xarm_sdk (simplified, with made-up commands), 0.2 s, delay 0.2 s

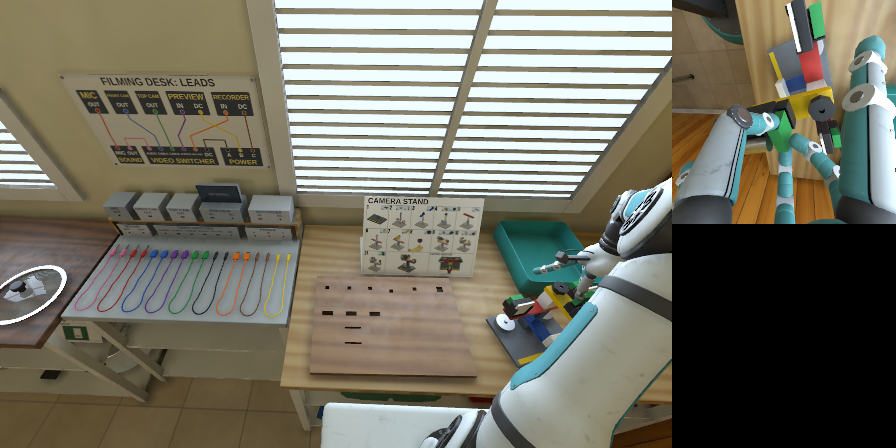R 448 -428 1066, -16 -7 -99, 54 -84 -3, 25, tips 0 -23 145, 105 -34 136, 8 12 142, -13 21 146, -112 -36 129. Base. Camera 23 188 1720, 70 3 -71, 4 -100 0
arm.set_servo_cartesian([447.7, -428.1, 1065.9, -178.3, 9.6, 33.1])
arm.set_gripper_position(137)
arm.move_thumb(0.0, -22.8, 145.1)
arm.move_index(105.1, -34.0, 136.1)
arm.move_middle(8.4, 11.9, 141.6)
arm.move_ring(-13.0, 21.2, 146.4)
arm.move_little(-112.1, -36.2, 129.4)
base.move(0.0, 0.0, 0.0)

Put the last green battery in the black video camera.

arm.set_servo_cartesian([447.5, -427.8, 1055.4, -178.2, 9.6, 33.1])
arm.set_gripper_position(57)
arm.move_thumb(0.0, -13.7, 140.2)
arm.move_index(106.8, -34.6, 135.1)
arm.move_middle(8.4, 12.1, 141.3)
arm.move_ring(-6.8, 8.9, 140.4)
arm.move_little(-112.0, -36.2, 129.5)
base.move(-0.1, 0.0, 0.0)
